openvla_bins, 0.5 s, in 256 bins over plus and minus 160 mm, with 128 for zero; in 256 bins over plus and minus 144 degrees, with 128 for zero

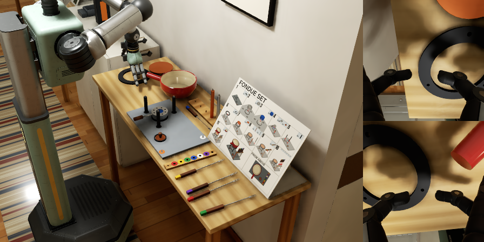R -242 -237 2188, 1 81 59, 40 54 -74, 37, tips 0 -30 129, 23 97 134, 0 25 129, -23 97 134. L -275 -323 2311, 0 81 59, 41 54 -74, 38, tips 0 31 129, 23 -101 131, 0 -25 130, -23 -99 132. Base. Camera 1135, -1 -81 -59

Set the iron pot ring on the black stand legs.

128 130 130 128 128 128 80 128 128 128 128 130 126 128 128 128 128 130 126 128 131 129 128 128 128 81 128 128 128 128 128 128 128 126 128 128 128 128 128 128 128
